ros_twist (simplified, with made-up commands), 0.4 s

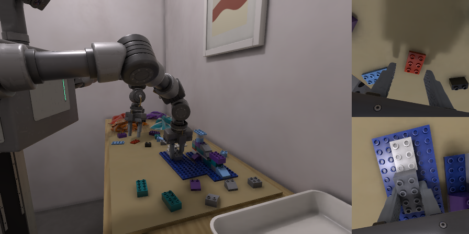R 543 110 36, -7 19 -98, 94 34 0, 31. L 333 364 55, -11 -18 -98, 86 -51 0, 50. Base. Camera 486 -653 361, 7 98 -20, 100 -7 -1

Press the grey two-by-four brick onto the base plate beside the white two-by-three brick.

right_twist: {linear: {x: 0.000, y: 0.000, z: 0.008}, angular: {x: 0.02, y: -0.01, z: 0.00}}
right_gripper: {position: 0.042}
left_twist: {linear: {x: 0.000, y: 0.000, z: 0.000}, angular: {x: 0.00, y: 0.00, z: 0.00}}
left_gripper: {position: 0.050}
cmd_vel: {linear: {x: 0.000, y: 0.000}, angular: {z: 0.003}}
